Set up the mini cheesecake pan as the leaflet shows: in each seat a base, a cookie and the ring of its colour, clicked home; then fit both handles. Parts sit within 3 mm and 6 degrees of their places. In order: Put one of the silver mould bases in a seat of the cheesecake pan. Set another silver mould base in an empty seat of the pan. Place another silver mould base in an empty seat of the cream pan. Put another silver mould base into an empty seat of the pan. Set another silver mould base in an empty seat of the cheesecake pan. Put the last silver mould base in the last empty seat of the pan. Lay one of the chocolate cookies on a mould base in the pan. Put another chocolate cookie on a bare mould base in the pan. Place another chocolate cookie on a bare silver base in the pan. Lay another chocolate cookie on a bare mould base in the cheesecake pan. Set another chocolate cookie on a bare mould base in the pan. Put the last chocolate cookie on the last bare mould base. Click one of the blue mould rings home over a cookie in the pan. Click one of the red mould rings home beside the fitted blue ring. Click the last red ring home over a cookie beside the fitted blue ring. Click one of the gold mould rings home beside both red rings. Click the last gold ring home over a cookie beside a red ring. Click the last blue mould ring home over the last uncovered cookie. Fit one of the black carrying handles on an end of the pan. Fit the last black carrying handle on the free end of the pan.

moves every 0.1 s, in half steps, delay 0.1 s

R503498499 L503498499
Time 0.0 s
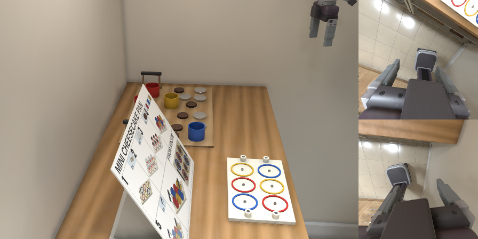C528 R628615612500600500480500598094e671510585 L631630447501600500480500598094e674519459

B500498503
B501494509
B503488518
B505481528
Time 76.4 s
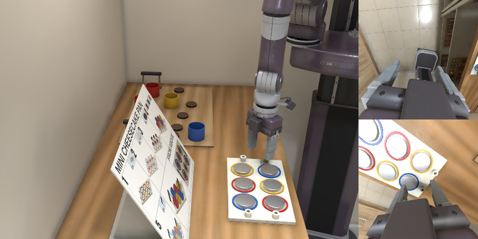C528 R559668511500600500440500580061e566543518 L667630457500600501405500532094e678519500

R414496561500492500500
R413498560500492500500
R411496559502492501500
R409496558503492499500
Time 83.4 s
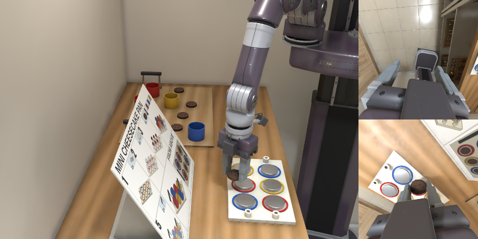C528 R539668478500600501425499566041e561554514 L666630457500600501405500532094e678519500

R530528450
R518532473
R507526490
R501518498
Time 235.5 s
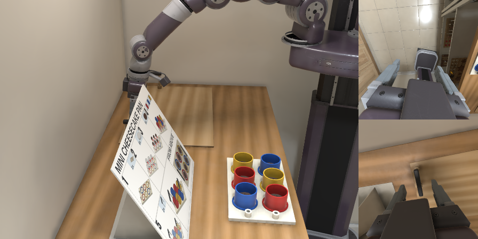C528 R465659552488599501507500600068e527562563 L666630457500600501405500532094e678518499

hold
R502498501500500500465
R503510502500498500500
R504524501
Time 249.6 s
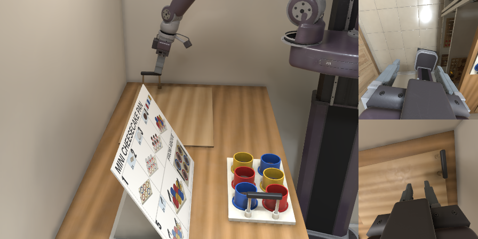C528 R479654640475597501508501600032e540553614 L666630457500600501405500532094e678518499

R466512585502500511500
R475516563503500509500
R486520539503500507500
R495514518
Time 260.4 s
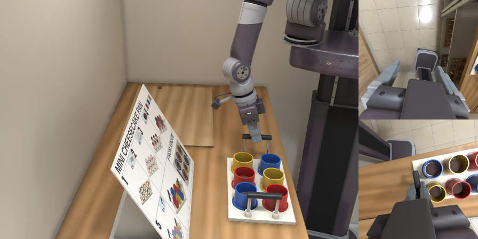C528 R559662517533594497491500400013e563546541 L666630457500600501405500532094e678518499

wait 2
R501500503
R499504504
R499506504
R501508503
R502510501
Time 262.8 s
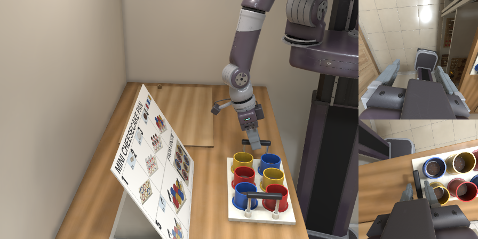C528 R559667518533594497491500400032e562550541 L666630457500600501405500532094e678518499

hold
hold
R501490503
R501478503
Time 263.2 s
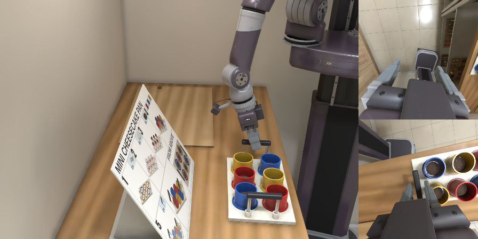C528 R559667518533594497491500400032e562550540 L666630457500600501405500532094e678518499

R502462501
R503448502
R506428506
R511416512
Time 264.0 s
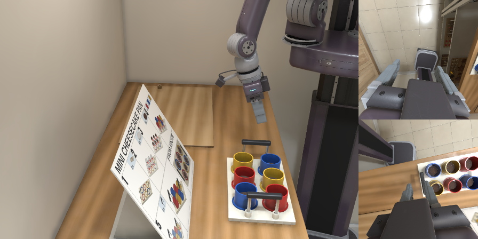C528 R562645522532595496490499400032e571532550 L666630457500600501405500532094e678518499

R513496516
hold
R501498503
R501498503
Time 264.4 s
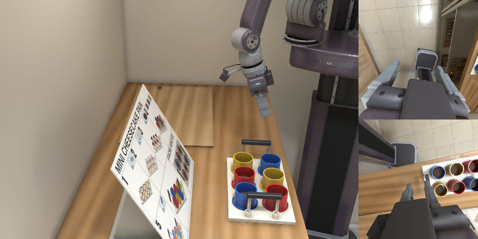C528 R565643526532595497491500400032e573529552 L666630457500600501405500532094e677518499

hold
hold
hold
hold
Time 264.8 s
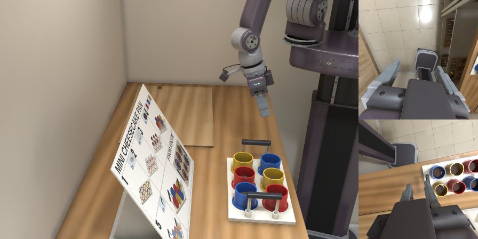C528 R565643526533595497491500400032e572529552 L666630457500600501405500532094e678518499

hold
hold
hold
hold
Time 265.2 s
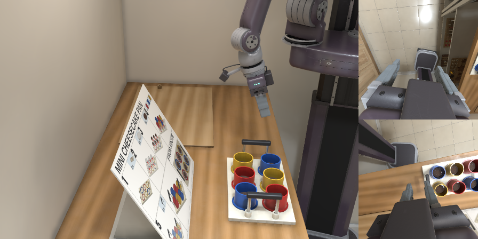C528 R565643526533595497491500400032e572529552 L666630457500600501405500532094e678518499

done
